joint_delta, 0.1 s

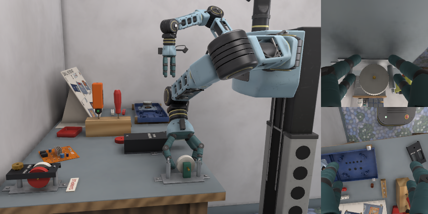R joints -12 133 23 122 -50 74 130, 381 -256 255, 0 0 -100, 0 100 0, 112, tips 19 -66 131, 19 66 131, -19 66 131, -19 -66 131. L joints 92 46 -120 117 -108 99 -98, 367 289 30, -8 57 -82, -99 -13 0, 43, tips 19 30 131, 19 -29 131, -19 -42 131, -19 42 131. Torso joints 718. Base. Camera 463 1015 353, -3 -98 -20, -100 3 1

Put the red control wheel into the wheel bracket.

L512482527514519518551526t500512500i500487500m500499500r500501500 B500500500
